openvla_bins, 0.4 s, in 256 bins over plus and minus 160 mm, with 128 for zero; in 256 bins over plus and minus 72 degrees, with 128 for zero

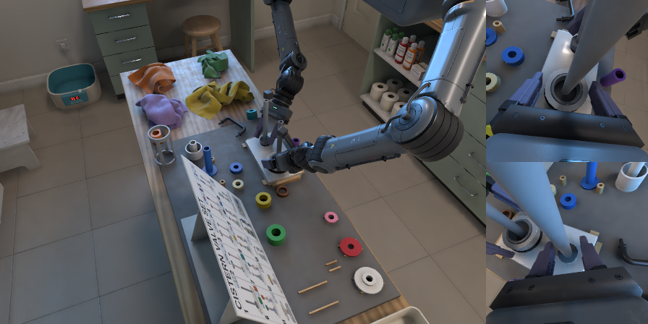R 73 -84 1249, -43 90 10, -80 -43 42, 47. L 114 -12 1182, -33 1 94, 88 -36 31, 87. Base. Camera 1697, -2 -68 -73

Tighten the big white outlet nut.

129 128 128 127 78 74 128 126 128 127 127 77 74 235 128 128 128
